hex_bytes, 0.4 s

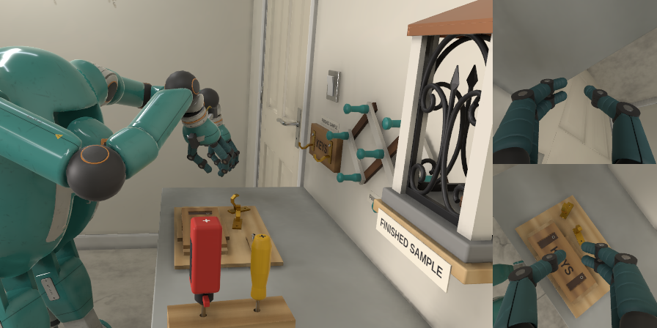R -63 291 1057, 30 86 41, 91 -12 -40, 22, tips 0 -22 144, 12 18 145, -12 18 145. L -52 390 1452, 27 95 13, -82 16 54, 25, tips 0 23 145, 12 -19 146, -12 -19 146. Base. Camera 471, 1 25 97, 100 -4 0

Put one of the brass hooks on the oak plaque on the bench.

A3C749AB27636E982DC748007AB82480085481C80085481C800800800800800800C78800800800800800800800800800800800800
